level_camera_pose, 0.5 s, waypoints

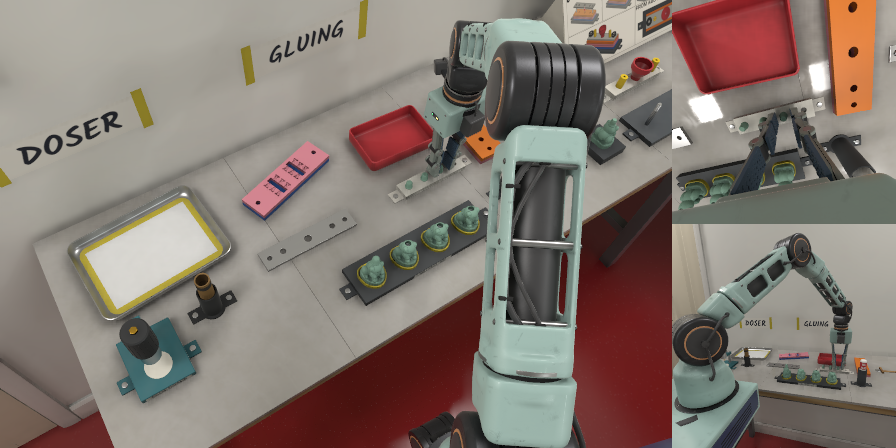R 212 866 690, -1 100 0, 85 1 53, 24. Base. Camera 906, 1 84 54, 100 -1 0
R553716422499600500585501553024 B500500500

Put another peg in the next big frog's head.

R553717422499600500585501553008
